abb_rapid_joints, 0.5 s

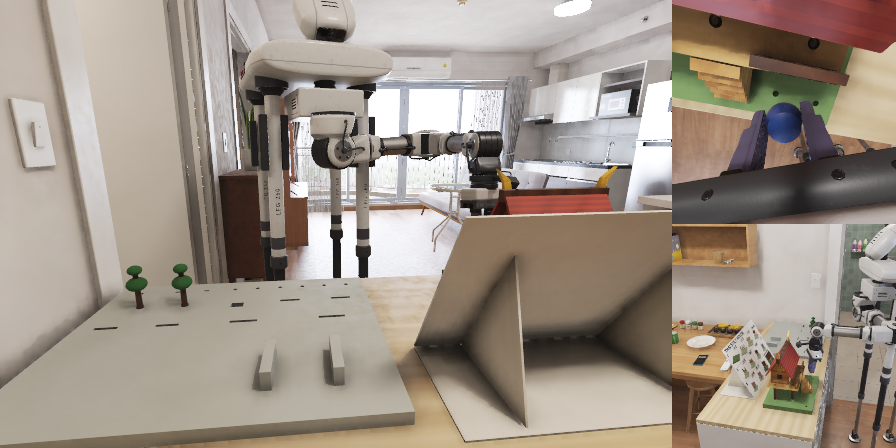R joints -102 93 90 121 -92 -82 -29, 575 267 119, 11 -4 -99, 17 -98 5, 32. Torso joints 679. Base. Camera 1195 -348 344, -91 34 -23, 35 94 -1
MoveAbsJ [-102.2,92.9,89.8,121.2,-92.5,-82.1,-28.7], vmax, fine, tool0;
g_MoveTo 32.3;
Set_torso [679.4];
Set_base [0.0,0.0,0.0];

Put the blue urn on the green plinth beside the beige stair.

MoveAbsJ [-102.4,88.6,95.6,119.9,-85.9,-79.1,-27.5], vmax, fine, tool0;
g_MoveTo 27.8;
Set_base [0.0,0.2,0.0];
